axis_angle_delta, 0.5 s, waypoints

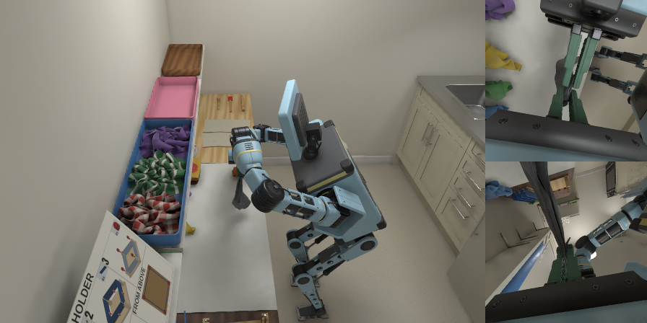R 447 -11 309, 1 100 0, -100 1 2, 6. L 450 21 313, -1 0 -100, -100 0 1, 12. Base. Camera 518 1239 1348, -5 -78 -62, -100 5 2

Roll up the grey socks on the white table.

right position: 0.0 0.0 0.0; gripper: 0.7
left position: 0.0 0.1 0.0; rotation: -0.19 -0.42 0.89 0.1; gripper: 1.2
base: 0.0 0.0 0.0
